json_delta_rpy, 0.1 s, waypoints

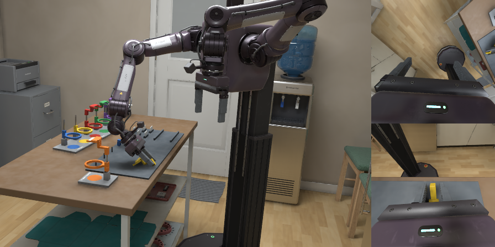R 382 -61 27, -56 48 -67, 64 77 1, 32. L 423 376 352, 0 0 -100, 0 -100 0, 110. Base. Camera 1132 1329 661, -53 -80 -28, -84 53 5

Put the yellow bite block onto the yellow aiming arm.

{"right": {"position": {"x": 0.4, "y": -0.5, "z": 0.5}, "rotation": {"roll": -0.4, "pitch": 0.1, "yaw": -0.2}, "grip": 0.00}, "left": {"position": {"x": 0.1, "y": -0.6, "z": 0.1}, "rotation": {"roll": 0.1, "pitch": -0.1, "yaw": 0.0}}, "base": {"forward": 0.5, "left": 0.6, "turn_left": 0.0}}
